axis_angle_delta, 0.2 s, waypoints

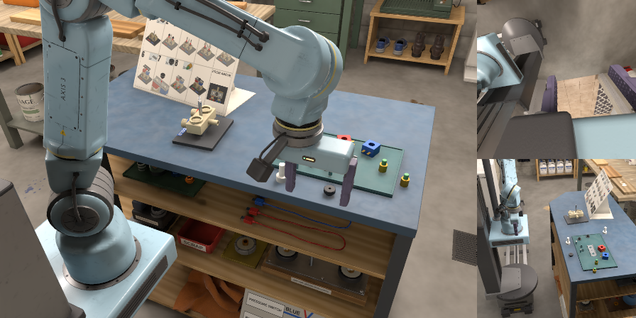R 128 -402 271, 0 0 -100, 0 -100 0, 72. Base. Camera -338 -541 675, 72 36 -59, 42 -90 -3

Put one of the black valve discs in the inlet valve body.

position: 12.2 4.7 -4.7; gripper: 2.5
base: 0.0 0.0 0.0
